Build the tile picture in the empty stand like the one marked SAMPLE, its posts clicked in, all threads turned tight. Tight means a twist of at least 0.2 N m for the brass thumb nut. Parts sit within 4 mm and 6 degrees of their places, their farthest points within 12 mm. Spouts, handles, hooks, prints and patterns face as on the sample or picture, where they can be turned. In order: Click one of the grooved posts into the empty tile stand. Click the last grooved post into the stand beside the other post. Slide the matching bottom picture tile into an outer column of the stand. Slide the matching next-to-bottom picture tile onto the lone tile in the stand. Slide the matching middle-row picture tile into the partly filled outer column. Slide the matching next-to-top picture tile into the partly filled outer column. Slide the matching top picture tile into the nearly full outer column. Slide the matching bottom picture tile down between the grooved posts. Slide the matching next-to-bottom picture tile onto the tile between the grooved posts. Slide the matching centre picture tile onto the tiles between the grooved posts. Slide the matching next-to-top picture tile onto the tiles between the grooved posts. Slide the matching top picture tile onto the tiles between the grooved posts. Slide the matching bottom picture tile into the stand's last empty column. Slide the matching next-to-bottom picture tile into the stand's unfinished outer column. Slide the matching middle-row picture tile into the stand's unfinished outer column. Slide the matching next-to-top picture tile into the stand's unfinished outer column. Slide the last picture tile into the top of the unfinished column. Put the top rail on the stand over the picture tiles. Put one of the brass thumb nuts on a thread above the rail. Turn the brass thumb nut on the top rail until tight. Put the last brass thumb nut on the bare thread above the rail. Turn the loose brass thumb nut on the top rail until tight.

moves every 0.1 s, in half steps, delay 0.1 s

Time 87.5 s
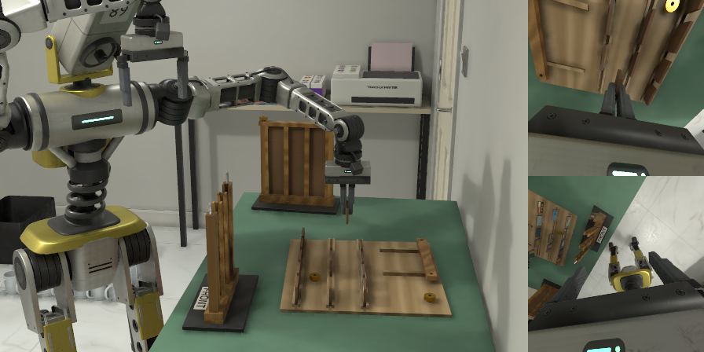C517 R450572600500600500419500442110e382532583 L555661678501600501400501509006e508589730

L438446434
L438448434498502502500
L438448436
L438448436
L436448434
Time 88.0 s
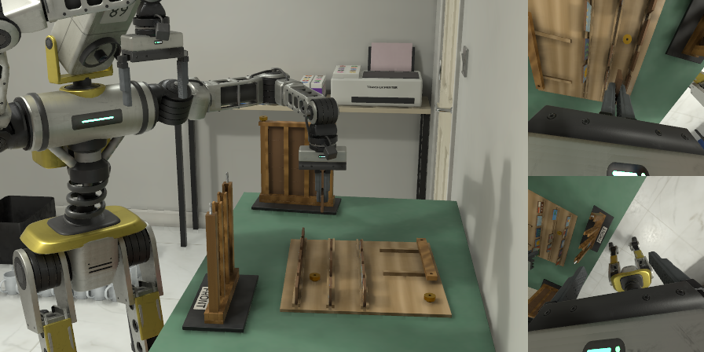C517 R450572600500600500419500442110e382532583 L538647661500600500400500510006e509590727

L436448434
L438448434
L436450436500502500500e530512430
L432452440
L424454447
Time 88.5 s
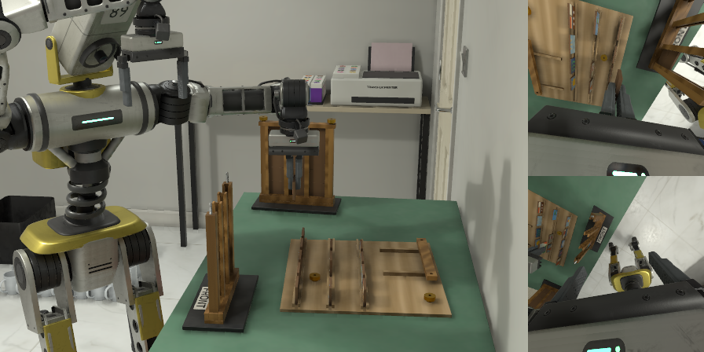C517 R450572600500600500419500442110e382532583 L520633643500600500401500510006e517595713

L417460455e518498431
L410468466e512476439
L402476478e509462449
Re500496496 L405486490e505466458
L414494499e501482460
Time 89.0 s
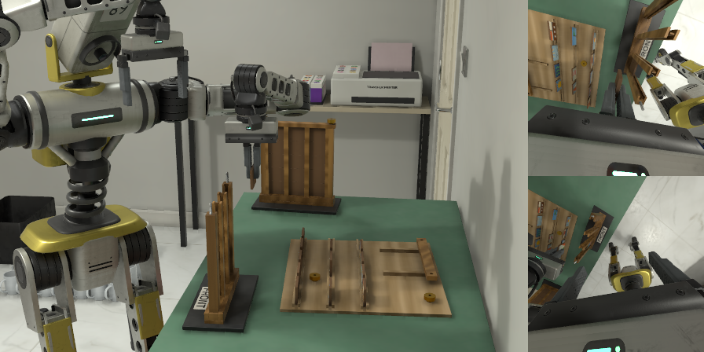C517 R450572600500600500419500442110e382531583 L494622632501600500401501511006e521591695

L432498504e502492470
L452500505e501494478
L476500504
hold
L500500500
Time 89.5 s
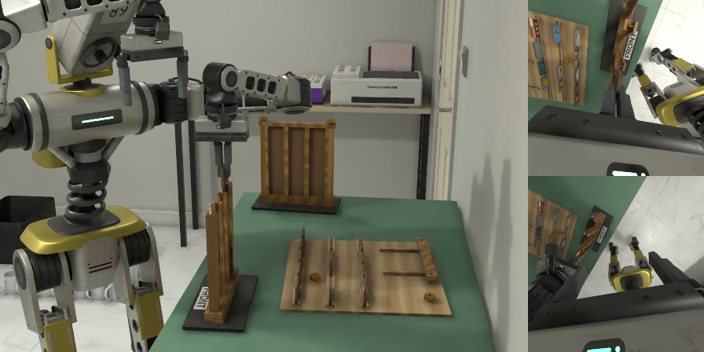C517 R450572600500600500419500442110e382532583 L481622632501600500401501511006e521588688

hold
hold
L500510498502502500508
L500522498
L500528498
L500534500
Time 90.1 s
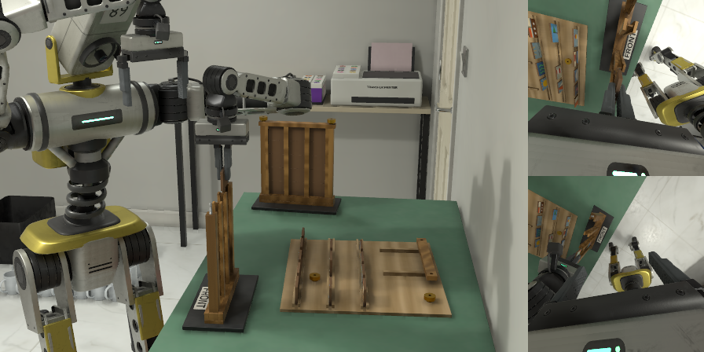C517 R450572600500600500419500442110e382532583 L481624632500600501401500512006e521589688

L500548500
L498562500500500502500
L498556500501500510500
L498540500501500518500
L496520500502500528508
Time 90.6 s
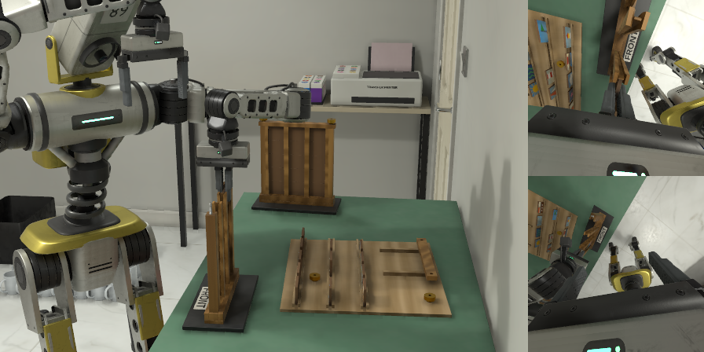C517 R450572600500600500419500442110e382532583 L481637632498600501401497512006e521594691

L494506500504500536508
L494502500505500540508
L494502500505500540508
L494500500505500542508
L494498500505500542508
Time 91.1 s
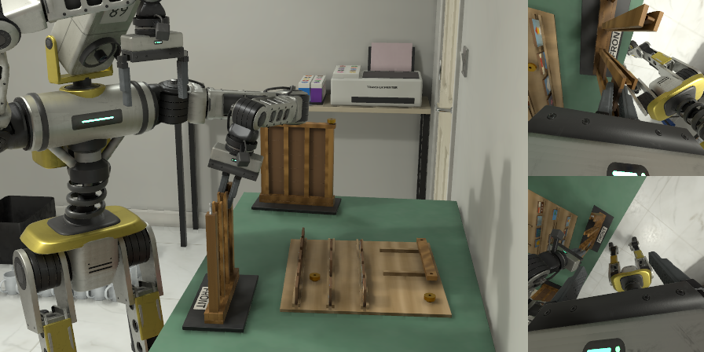C517 R450572600500600500419500442110e382532583 L480639632472596503405472511012e520597698

L494498500505500542508
L496498500505500542508
L496498500505500540508
L496504500504500536508
L496532500504500526508
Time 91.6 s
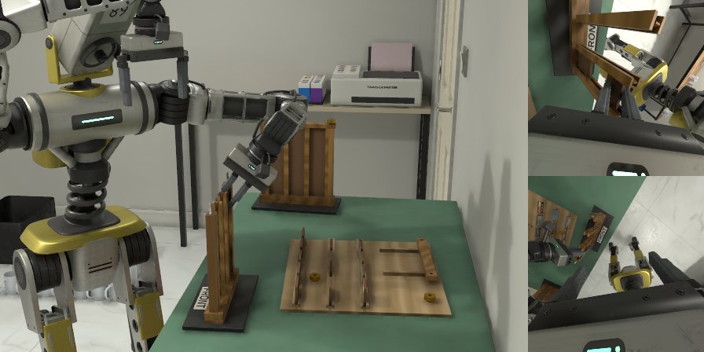C517 R450572600500600500419500442110e382532583 L479638632438578507423437509020e520600700

L496562500503500514508
L494566500502502508508
L496554500
L496542500
L494530500
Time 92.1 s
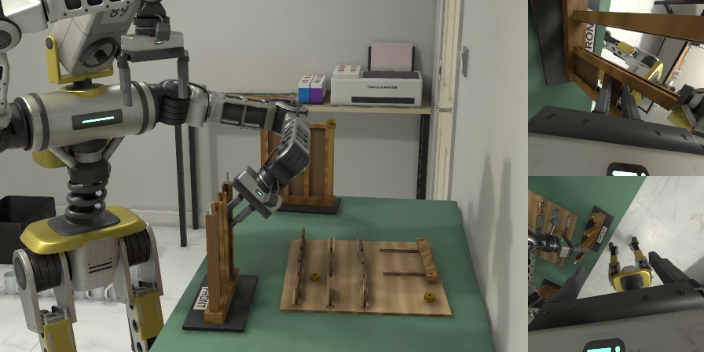C517 R451572600500600500419500442110e382532583 L480650632429570509431428508019e519605699

L494516500500500500508
hold
hold
L496504500500500502510
hold
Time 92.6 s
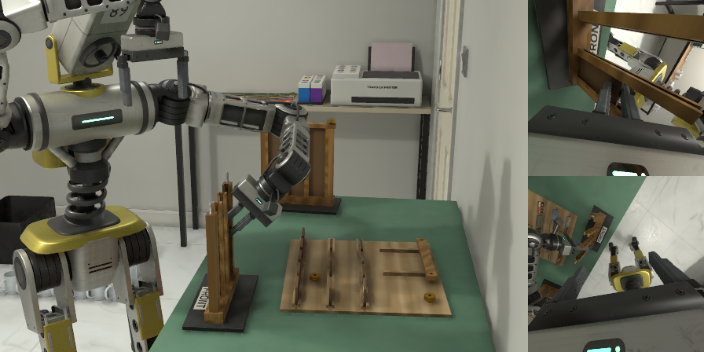C517 R450572600500600500419500442110e382532583 L480654632429570508431428508018e519606699

hold
L498498500
L502488500
L510468499e504480500
L528456498500500496496e504478502
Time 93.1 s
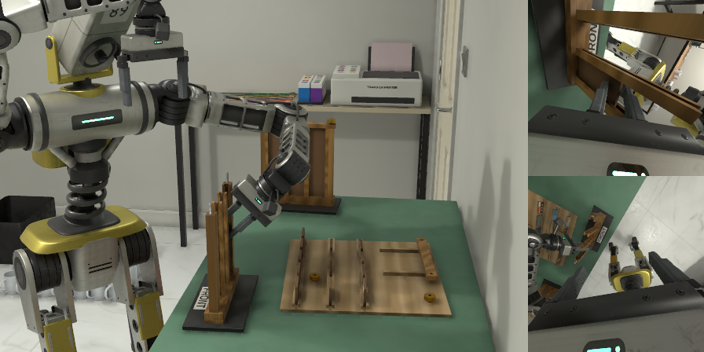C517 R450572600500600500419500442110e382532583 L479653632428569509431428508028e519606699

L552456497499500492500e504478500
L574478497499500486496e504482496
L592512500498500476500e502492498
L600536502496500470500
L604542503496500468500
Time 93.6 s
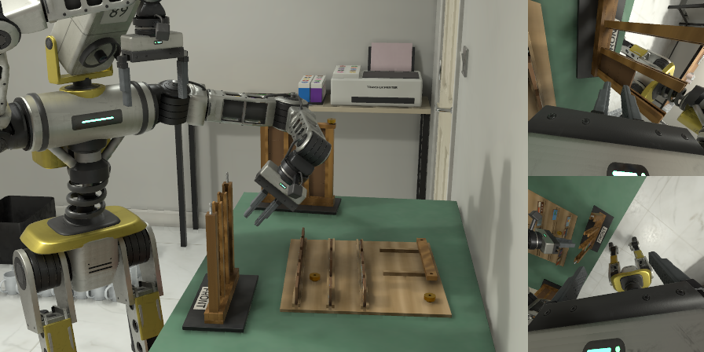C517 R450572600500600500419500442110e382532583 L498649632439579507422439508020e520601699

L604544503498500466500
L604544501498498466500
L604542499496498466500
L606540501496500466500
L606540501496500466500
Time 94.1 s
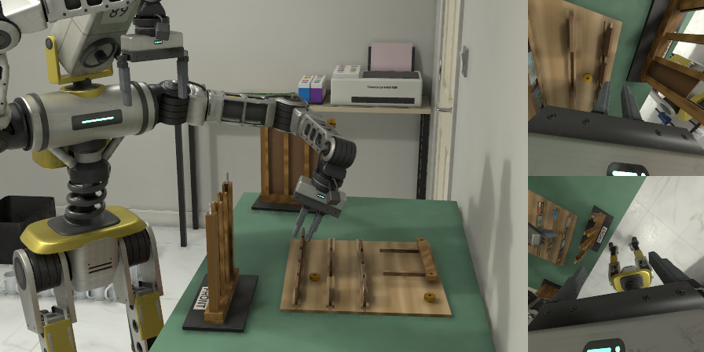C517 R450572600500600500419500442110e382532583 L526660633465594504407465509020e520602698

L606540501496500466500
L602538502496500468500
L594536502496500470500
L578530501496498474500
L560522500497498480500
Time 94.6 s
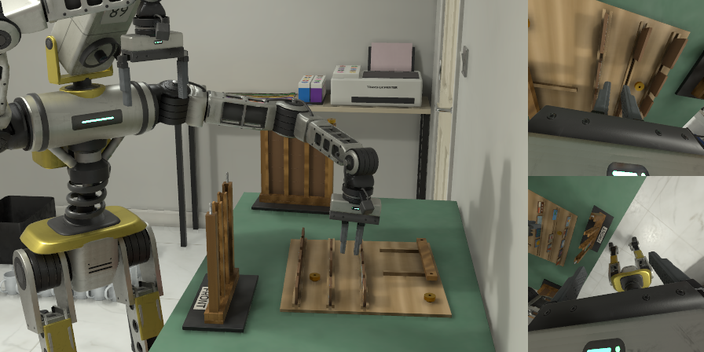C517 R450572600500600500419500442110e382532583 L553670634493600501401493509020e520604694

L536514498499500486500
L514506499
L502502500
hold
hold
hold
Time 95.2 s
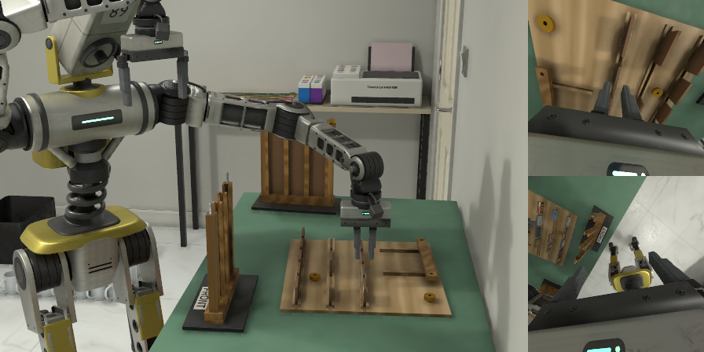C517 R450572600500600500419500442110e382532583 L560672634501600501400501509020e520605692

L500520498
L500542496498502502500
L500548498
L500542500
L500524500
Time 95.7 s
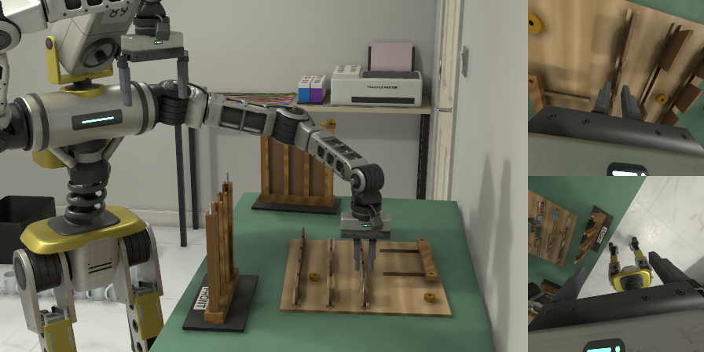C517 R450572600500600500419500442110e382532583 L560679633500600500401500510020e519607690

hold
hold
L500500500500500500496
L500500500
L500500500500500500496
hold
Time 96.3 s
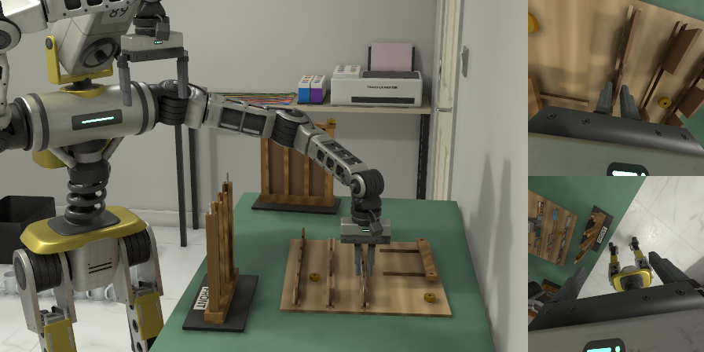C517 R450572600500600500419500442110e382532583 L560682633500600500401500510016e519609690

L500500500500500500497
hold
L500500500500500500497
hold
hold
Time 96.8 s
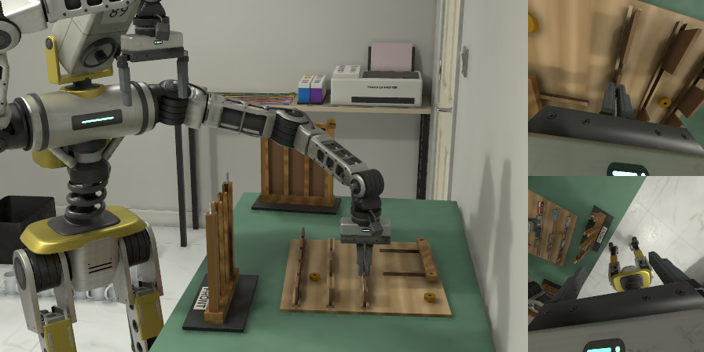C517 R450572600500600500419500442110e382532583 L560682633500600500401500510006e519609690

hold
L500478500
L498454500
L494432500
L484420499e505466520
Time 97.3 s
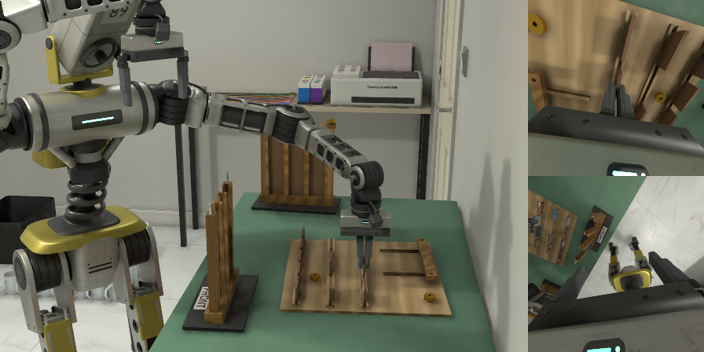C517 R450572600500600500419500442110e382532583 L560676633500600500401500510006e520607691

L460420499e502464532
L434428500
L420434501
L418436499
L418438499
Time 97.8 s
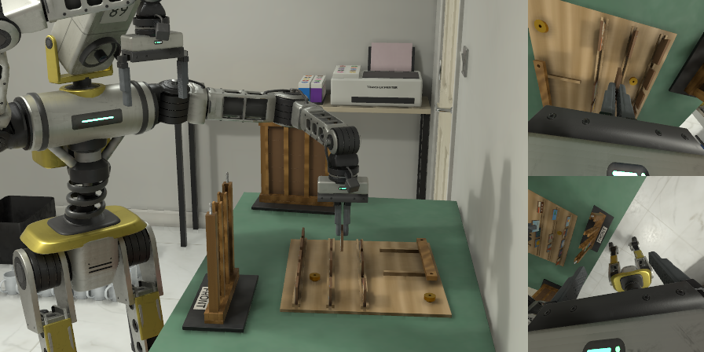C517 R450572600500600500419500442110e382532583 L547657633500600499401500510006e520599700

L416438499
L416438499
L418438499
L418438499502500500500
L416436497
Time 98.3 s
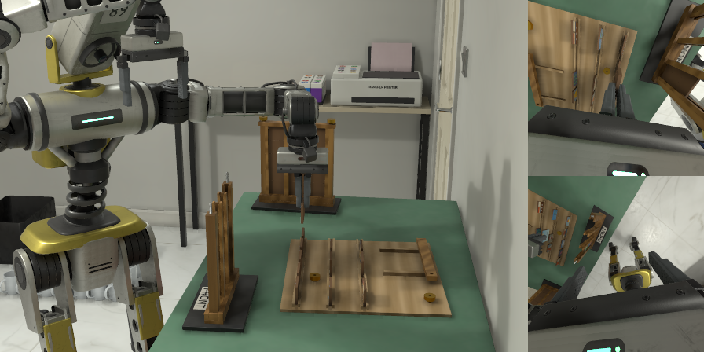C517 R450572600500600500419500442110e382532583 L522639633500600500400501510006e519594704

L416438497
L416440497500502502500
L412446498
Re498500500 L408456498e506478462
L410470498
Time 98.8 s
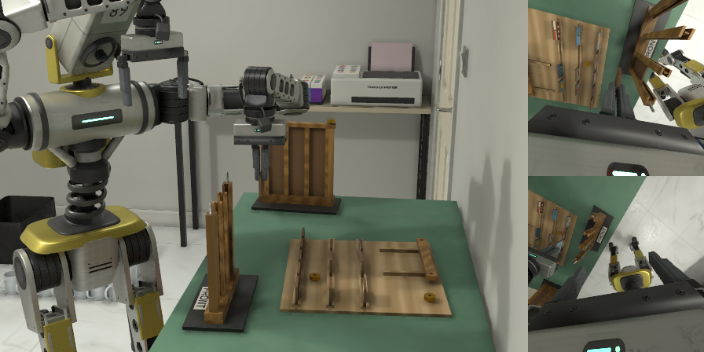C517 R450572600500600500419500442110e382532583 L499623633501600500401501511006e520591698

L416480499e503478458
L434490500e500474466
L454498499
L476500500
L492500501
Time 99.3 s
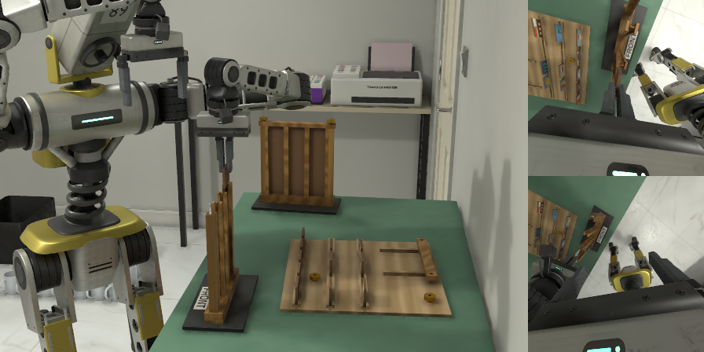C517 R450572600500600500419500442110e382532583 L482619632501600500401501511006e521585689

L500500500500500500500
hold
hold
L500510498498500500508
L500518498
L500522500498502500500
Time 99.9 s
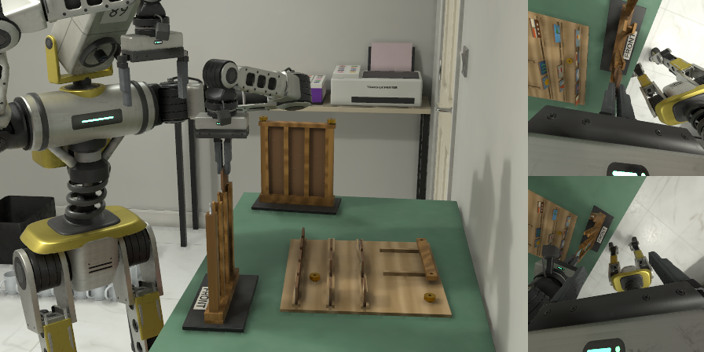C517 R450572600500600500419500442110e382532583 L481620632500600500401500511006e521585688

L500524500
L500534500
L500546500
L500554500
L500556498
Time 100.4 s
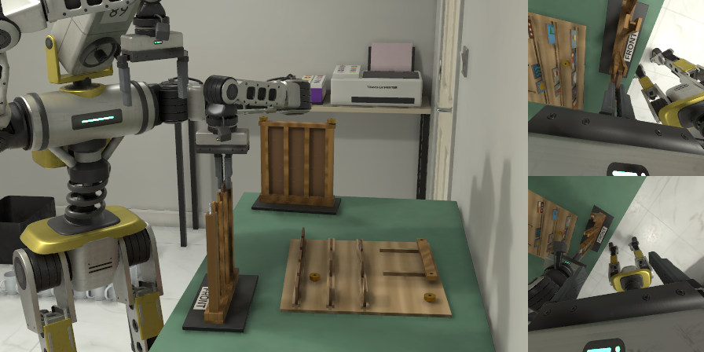C517 R450572600500600500419500442110e382532583 L481629632500600499401501512006e521589690

L500554500
L500548500
L500536500
L502524500
L502512500
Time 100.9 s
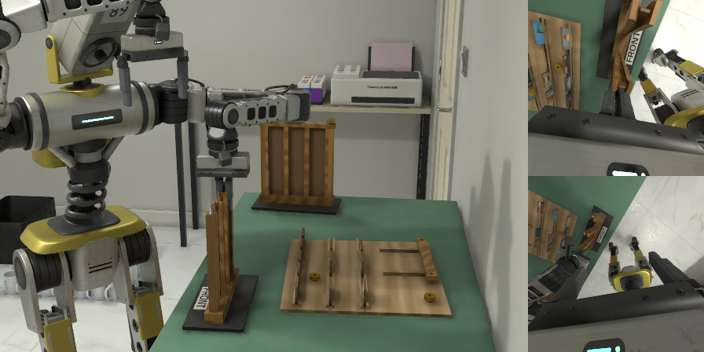C517 R450572600500600500419500442110e382532583 L481643632500600499401500512006e521595692

hold
hold
L500500500500500500513
hold
hold
hold
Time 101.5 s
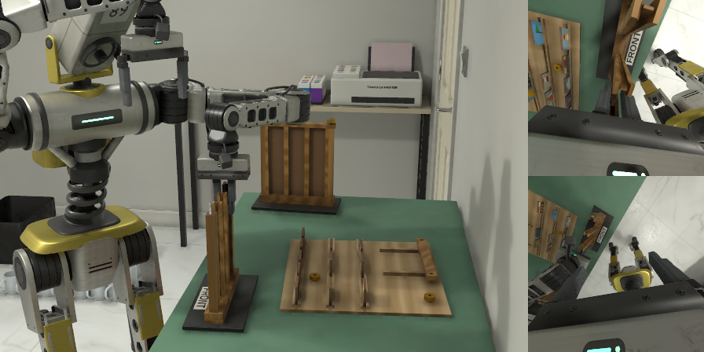C517 R450572600500600500419500442110e382532583 L481643632500600499401500512019e521595692

L500490500
L500470500
L500444500
Re498500500 L500420498e501462490
L519424509
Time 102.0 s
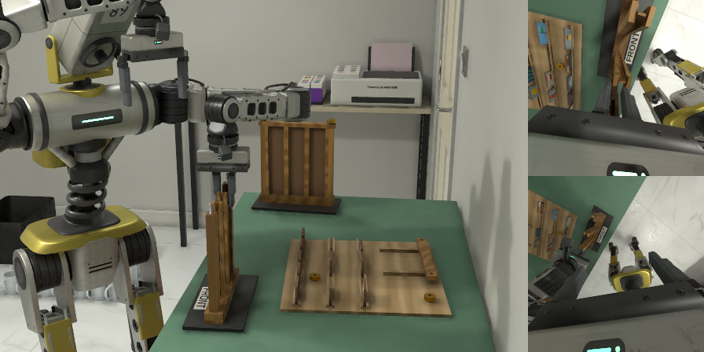C517 R450572600500600500419500442110e382532583 L481637632500600499401501512019e521593692

L554450525
L581484539
L591508542502498500500
L589528542502498500500
L585542539
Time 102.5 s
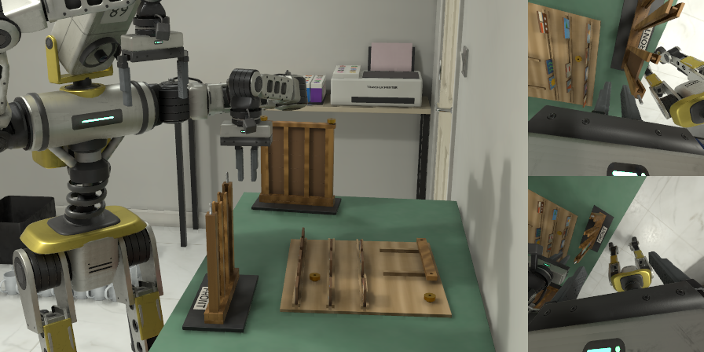C517 R450572600500600500419500442110e382532583 L496627639500600499401500511019e519589706

L583552539
L580556537
L580556537
L580556537
L580556537500498498500
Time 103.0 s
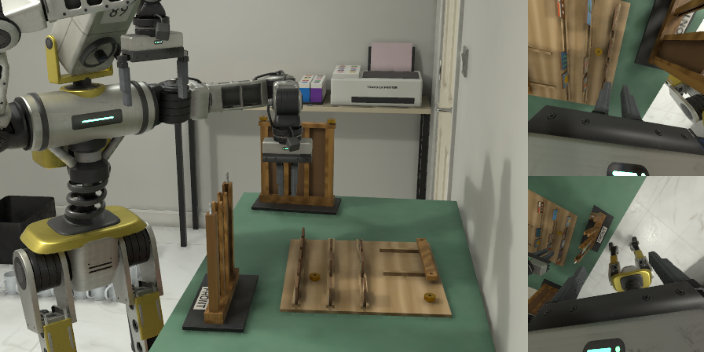C517 R450572600500600500419500442110e382532583 L519640650500600500401500511019e513591722

L578556537
L578556537
L580556537
L580556535
L578558535
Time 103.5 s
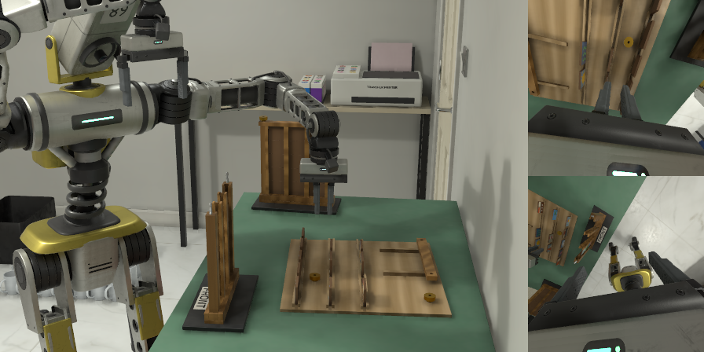C517 R450572600500600500419500442110e382532583 L540656660500600500400500510019e511591725

L576554535
L570550532500498500500
L560542526
L543532519
L527518510500500498500
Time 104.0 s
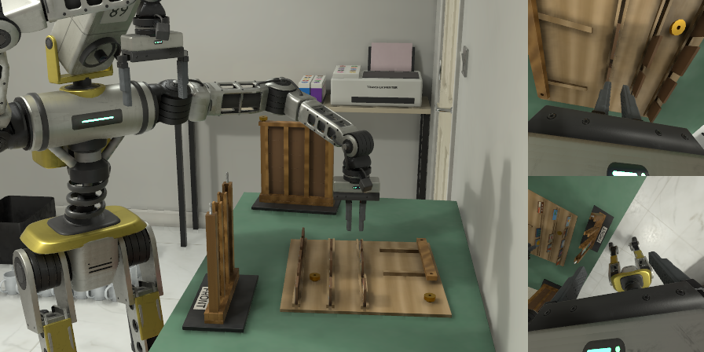C517 R450572600500600500419500442110e382532583 L559669669500600500400500509019e513595720

hold
L502500500
L500500500
hold
hold
L498522498
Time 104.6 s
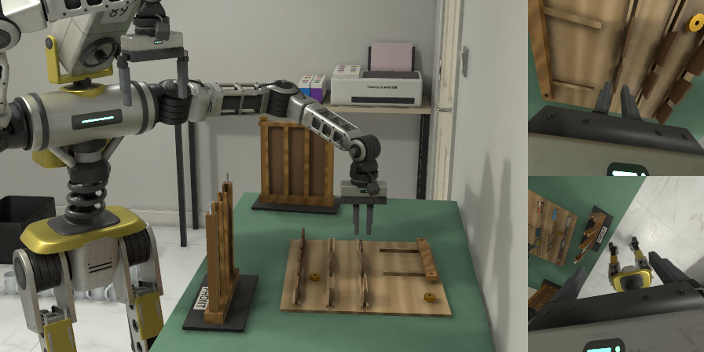C517 R450572600500600500419500442110e382532583 L564672671501600500400501509019e514596719

L496542496
L498548496502502502500e507510482
L500540500e507504484
L500524500500500500500
hold
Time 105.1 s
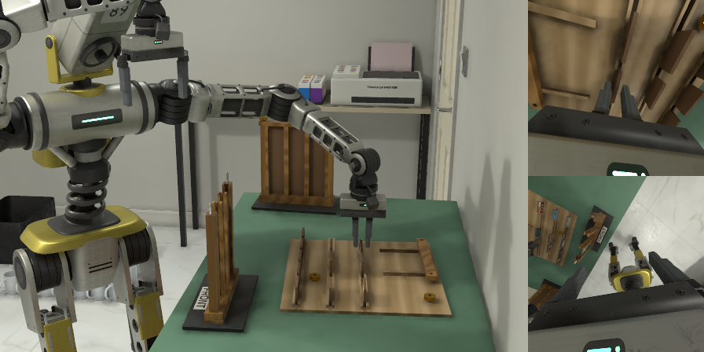C517 R450572600500600500419500442110e382532583 L563681670500600501401500510019e515598715

hold
L500500500500500500496
hold
hold
L500498500500500500496
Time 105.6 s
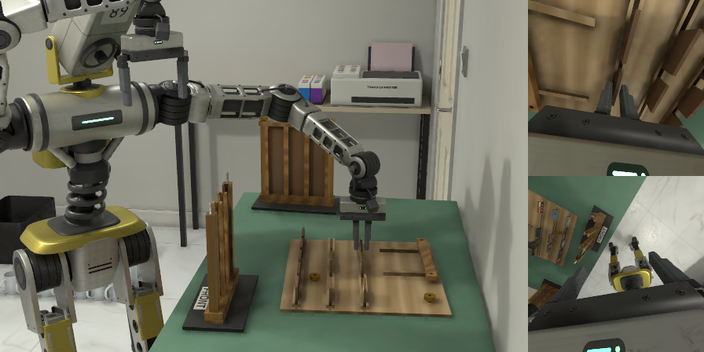C517 R450572600500600500419500442110e382532583 L563682670500600501400500510015e515598715

hold
L500500500500500500497
hold
L500500500500500500497
hold
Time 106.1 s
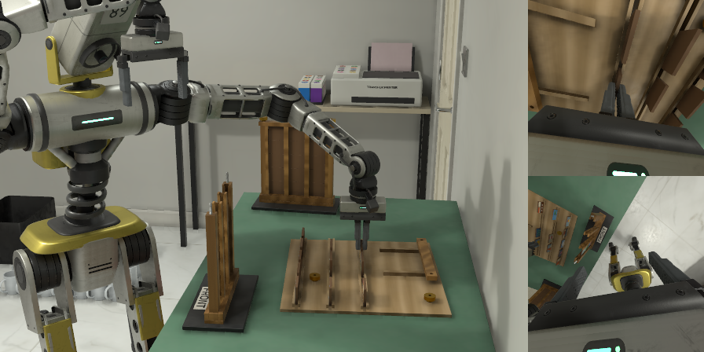C517 R450572600500600500419500442110e382532583 L563682670500600501400500510006e515598715

hold
L500500500500500500506
hold
hold
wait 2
L500480500
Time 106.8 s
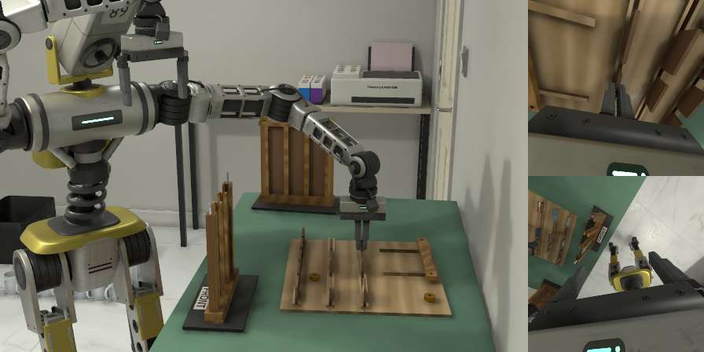C517 R450572600500600500419500442110e382532583 L563682670500600501400500510005e515598715

L498454498
L494430494
L483418487
L462420472
L443432455
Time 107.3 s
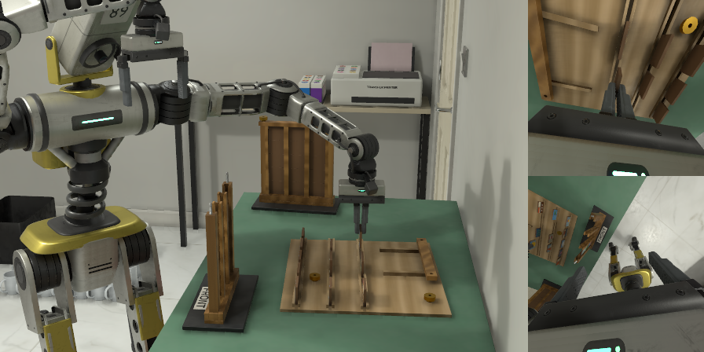C517 R450572600500600500419500442110e382532583 L562671669500600500400500510006e514594719

L432440446
L430442444
L430442444
L428444444
L428444444500502500500
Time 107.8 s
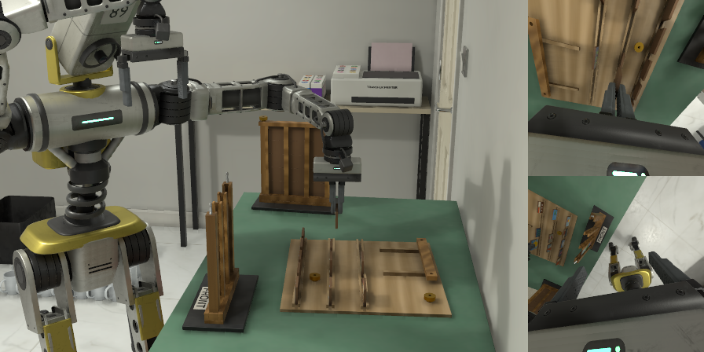C517 R450572600500600500419500442110e382532583 L544651655500600501400500510006e513592720

L430444444
L430442444
L430442444
L428442446
L427444449e516484443
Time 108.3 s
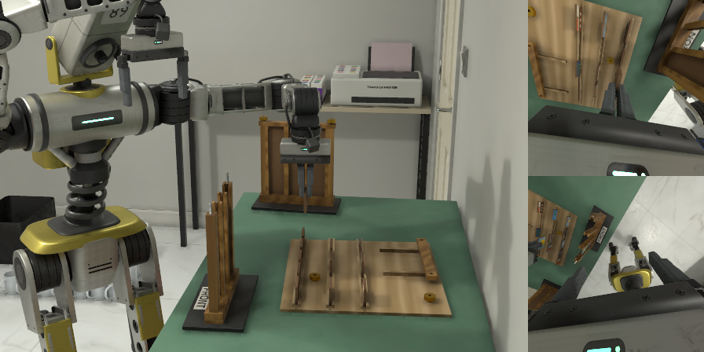C517 R450572600500600500419500442110e382532583 L525636640501600501401501510006e517592711

Re500494496 L421448455e514480443
L416454463e511482445
L408462478e507486449
L401470490e505486458
L404480504e502484464
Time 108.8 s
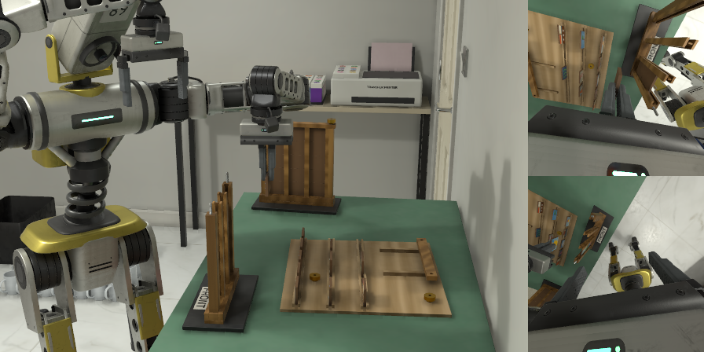C517 R450573600500600500419500442110e382532583 L505623630501600501401501510006e521587695

L413488514
L433496516500502502500
L455498515
L477500509
hold
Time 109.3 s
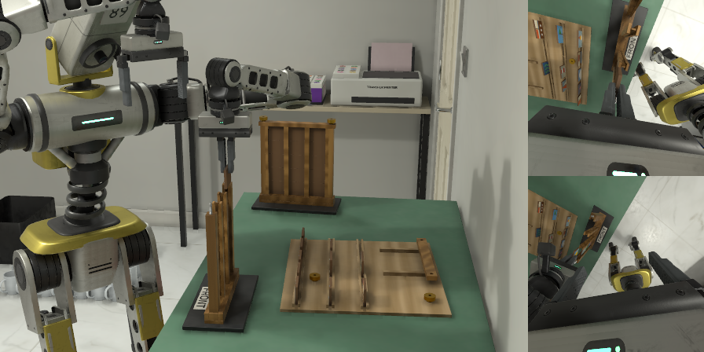C517 R450572600500600500419500442110e382532583 L482619632501600500401501511006e521584688

hold
hold
hold
L500510498498500500508
L498520498
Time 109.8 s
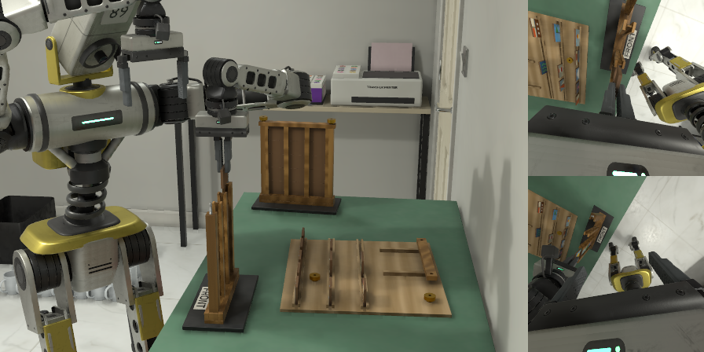C517 R450572600500600500419500442110e382532583 L481619632500600501401500511006e521584688

L498524500
L500528500
L500536500
L500544500
L500540500
